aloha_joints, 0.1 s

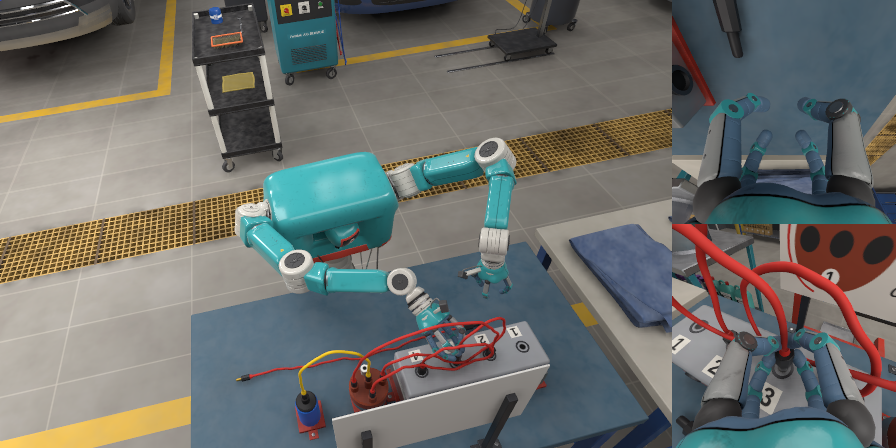R joints 110 9 -67 48 -136 51 9, 701 142 192, 85 35 -39, 3 -77 -64, 14, tips 0 -8 119, 10 0 120, 0 20 124, -19 0 123. L joints 135 72 -124 95 -64 81 -104, 500 362 93, 2 15 -99, -75 -65 -11, 45, tips 0 29 123, 29 0 123, 0 -29 123, -29 0 123. Torso joints 256. Base. Camera 1148 -230 1213, -68 15 -72, 28 96 -6
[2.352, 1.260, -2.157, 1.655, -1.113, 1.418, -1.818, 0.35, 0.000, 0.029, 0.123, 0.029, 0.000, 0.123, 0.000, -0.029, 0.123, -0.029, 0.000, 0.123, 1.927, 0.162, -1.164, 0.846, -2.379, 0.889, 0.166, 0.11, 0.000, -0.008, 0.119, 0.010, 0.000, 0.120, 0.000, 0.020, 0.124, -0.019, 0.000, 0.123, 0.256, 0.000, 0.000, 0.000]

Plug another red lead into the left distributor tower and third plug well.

[2.352, 1.259, -2.157, 1.655, -1.113, 1.418, -1.818, 0.35, 0.000, 0.029, 0.123, 0.029, 0.000, 0.123, 0.000, -0.029, 0.123, -0.029, 0.000, 0.123, 1.916, 0.161, -1.170, 0.855, -2.392, 0.885, 0.180, 0.00, 0.000, 0.015, 0.101, -0.024, 0.000, 0.090, 0.000, -0.026, 0.085, 0.025, 0.000, 0.086, 0.256, 0.000, 0.000, 0.000]
